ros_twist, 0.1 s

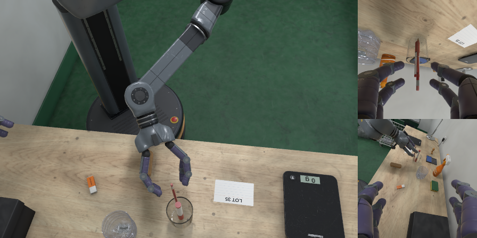R 446 -518 335, 61 45 -65, 76 -56 32, 151, tips 22 -87 176, 22 87 176, -22 87 176, -22 -87 176. L 731 -180 150, 78 -22 -59, 27 96 0, 59, tips 22 39 176, 22 -39 176, -22 -39 176, -22 39 176. Camera 1031 -302 981, -47 28 -84, 60 80 -7

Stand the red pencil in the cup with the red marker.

right_twist: {linear: {x: 0.000, y: 0.000, z: 0.000}, angular: {x: 0.00, y: 0.00, z: 0.00}}
right_gripper: {position: 0.151}
right_thumb: {thumb_x: 0.000, thumb_y: 0.000, thumb_z: 0.000}
right_index: {index_x: 0.000, index_y: 0.000, index_z: 0.000}
right_middle: {middle_x: 0.000, middle_y: 0.000, middle_z: 0.000}
right_ring: {ring_x: 0.000, ring_y: 0.000, ring_z: 0.000}
left_twist: {linear: {x: -0.102, y: 0.032, z: 0.076}, angular: {x: 0.00, y: 0.00, z: 0.00}}
left_gripper: {position: 0.060}
left_thumb: {thumb_x: 0.000, thumb_y: 0.000, thumb_z: 0.000}
left_index: {index_x: 0.000, index_y: 0.000, index_z: 0.000}
left_middle: {middle_x: 0.000, middle_y: 0.000, middle_z: 0.000}
left_ring: {ring_x: 0.000, ring_y: 0.000, ring_z: 0.000}
